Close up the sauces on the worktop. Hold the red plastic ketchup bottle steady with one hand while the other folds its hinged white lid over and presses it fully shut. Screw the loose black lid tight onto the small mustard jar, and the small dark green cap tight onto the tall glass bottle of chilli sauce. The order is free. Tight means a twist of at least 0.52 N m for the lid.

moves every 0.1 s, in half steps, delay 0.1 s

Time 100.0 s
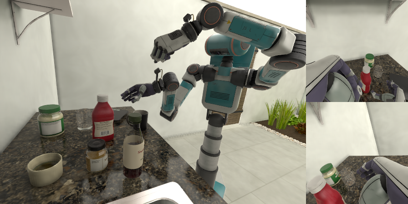C516 R476544416435553446436500577087t515496622i521598621m504599623r487599620l472598601e535579477 L507499392472580553588500548000t522455580i518450619m506463588r491469578l480468571e622484382

hold
R501498502 L501498502
hold
R501500497 L501500497
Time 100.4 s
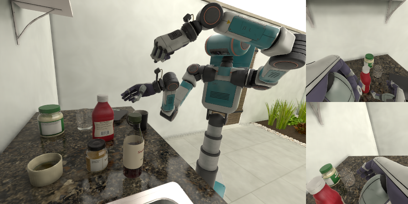C516 R476544417435553446437500577087t515496622i521598621m504599623r487599620l472598601e535579477 L507499393472580553588500548000t522455580i518450619m506463588r491469578l480468571e622484382

hold
hold
hold
hold
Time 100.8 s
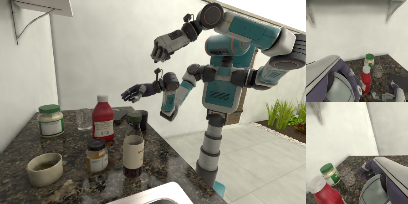C516 R476544416435553446436500577087t515496622i521598621m504599623r487599620l472598601e535579477 L507499392471580553588500548000t522455580i518450619m506463588r491469578l480468571e622484382

hold
hold
hold
hold
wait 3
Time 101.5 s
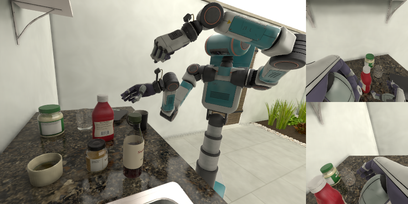C516 R476544416435553446436500577087t515496622i521598621m504599623r487599620l472598601e535579477 L507499392471580553588500548000t522455580i518450619m506463588r491469578l480468571e622484382

hold
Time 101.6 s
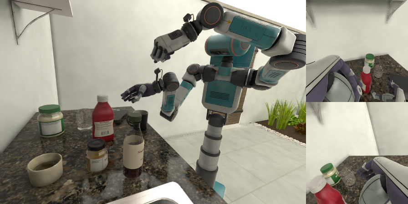C516 R476544416435553446436500577087t515496622i521598621m504599623r487599620l472598601e535579477 L507499392471580553588500548000t522455580i518450619m506463588r491469578l480468571e622484382

R501498504 L501498504
hold
R497500503
L499498503
R501498502
hold
hold
R502498499
hold
hold
hold
hold
hold
hold
hold
hold
hold
R500500500
R501500497
hold
R502498499
hold
hold
hold
hold
hold
hold
hold
hold
hold
hold
hold
hold
R501498504 L501498504
hold
R497500503
L499500503
hold
hold
hold
hold
L502498499
hold
hold
hold
hold
hold
hold
hold
hold
hold
hold
hold
L501500497
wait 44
L502498506
hold
hold
hold
hold
hold
hold
hold
hold
L500498500
hold
hold
hold
hold
hold
hold
R501498502
L500500500e503490503
R501500497 L501500497e503494501
R502498499 Le500498500
hold
hold
hold
hold
hold
hold
hold
hold
hold
hold
hold
hold
hold
R501498504 L502498506
hold
R499500503
done
